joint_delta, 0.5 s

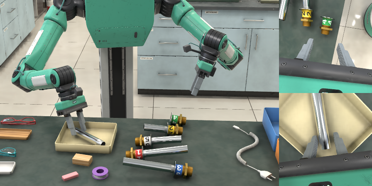R joints 43 29 -33 90 -133 87 -9, 707 -224 29, 36 22 -91, 63 -77 6, 38. L joints 53 35 -33 94 -109 100 -64, 659 226 139, 15 -38 -91, -96 18 -23, 58. Torso joints 580. Camera 2211 -222 874, -90 14 -42, 15 99 0

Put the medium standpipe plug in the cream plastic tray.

R558514525551543596530500
